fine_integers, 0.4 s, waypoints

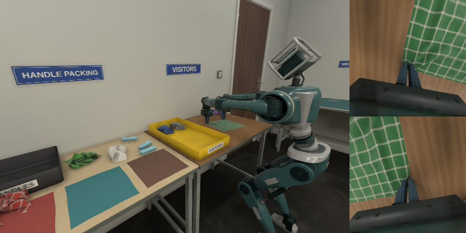R 590 -114 794, -1 13 -99, 99 -13 -3, 6. L 612 92 795, -4 -13 -99, -99 12 2, 7. Base. Camera -278 1157 1287, 75 -58 -30, -62 -79 -2
59019,-11356,79435,-22855,-19967,-1198,635,61181,9231,79467,20095,-22621,1071,650,0,0,0

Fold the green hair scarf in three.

58768,-11385,79311,-22931,-19888,-1226,685,60981,9232,79267,20088,-22618,1068,607,1,4,0
